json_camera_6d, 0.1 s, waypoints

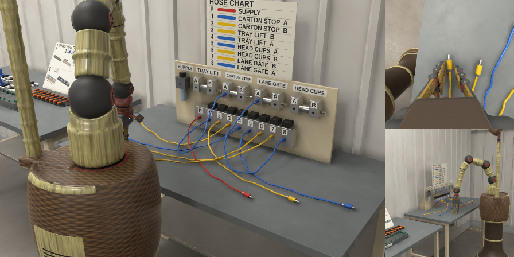R -292 93 1837, -6 91 41, 37 -36 85, 25. Base. Camera 805, -2 -92 -38
{"arm": {"position": [-0.292, 0.093, 1.837], "rotation": [-0.927, -0.202, 0.316, 0.371, -0.364, 0.854], "gripper": 0.025}, "base": [0.000, 0.000, 0.000]}

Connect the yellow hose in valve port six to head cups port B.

{"arm": {"position": [-0.292, 0.095, 1.838], "rotation": [-0.927, -0.203, 0.316, 0.371, -0.366, 0.853], "gripper": 0.000}, "base": [0.001, 0.000, 0.000]}
